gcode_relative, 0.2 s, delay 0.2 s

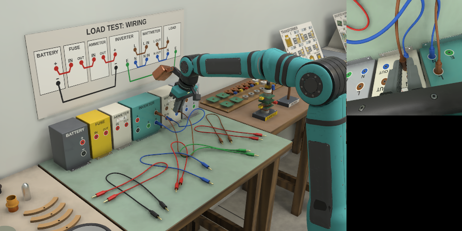R 738 -316 105, 35 -12 -93, 33 95 0, 11. Camera 106 1005 742, 40 -82 -42, -90 -44 0

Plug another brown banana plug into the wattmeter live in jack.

G91 G1 X-0.3 Y-0.3 Z0.2 A0.1 B-0.1 C0.0 S0.0
